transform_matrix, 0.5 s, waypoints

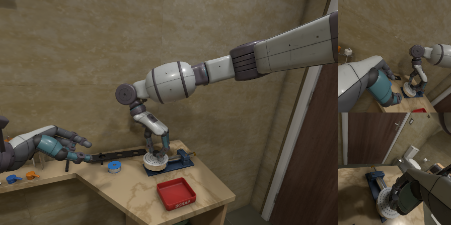R 624 -172 86, 0 -1 -100, -89 -46 0, 18, tips 22 40 153, 34 77 155, 9 78 154. L 578 93 194, -14 -86 -49, -98 18 -4, 29, tips 21 -24 153, 22 -92 154, 8 -54 93. Base. Camera 98 157 476, 76 -56 -33, -57 -82 6
right matrix: 0.459 -0.888 -0.001 0.624 -0.888 -0.459 -0.007 -0.172 0.006 0.004 -1.000 0.086; gripper: 0.018; thumb: 0.022 0.040 0.153; index: 0.034 0.077 0.155; middle: 0.009 0.078 0.154
left matrix: -0.125 -0.983 -0.137 0.578 -0.479 0.181 -0.859 0.093 0.869 -0.042 -0.494 0.194; gripper: 0.029; thumb: 0.021 -0.024 0.153; index: 0.022 -0.092 0.154; middle: 0.008 -0.054 0.093
base: 0.000 0.000 0.000

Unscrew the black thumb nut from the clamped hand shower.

right matrix: 0.383 -0.924 -0.001 0.624 -0.924 -0.383 -0.007 -0.173 0.007 0.003 -1.000 0.088; gripper: 0.020; thumb: 0.022 0.038 0.153; index: 0.034 0.078 0.155; middle: 0.009 0.079 0.154
left matrix: -0.126 -0.983 -0.137 0.577 -0.479 0.181 -0.859 0.093 0.869 -0.042 -0.494 0.194; thumb: 0.021 -0.023 0.153; index: 0.022 -0.092 0.155
